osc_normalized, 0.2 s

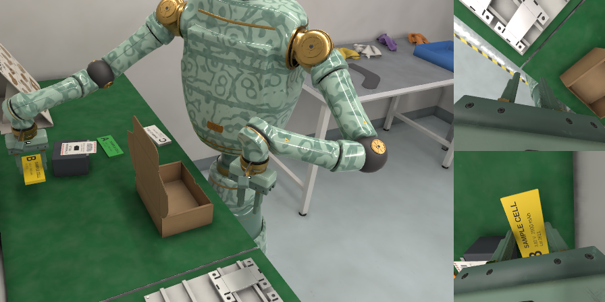R 510 -432 89, 0 -1 -100, 85 -53 0, 56. L 353 247 181, -1 0 -100, -1 -100 0, 36. Base. Camera 1116 604 880, -73 -42 -54, -54 84 7

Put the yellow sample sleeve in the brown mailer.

[-0.088, 0.050, 0.214, 0.001, 0.002, 0.021, 0.16, 0.000, 0.000, 0.000, 0.000, 0.000, 0.000, 0.35, 0.000, 0.000, 0.000]
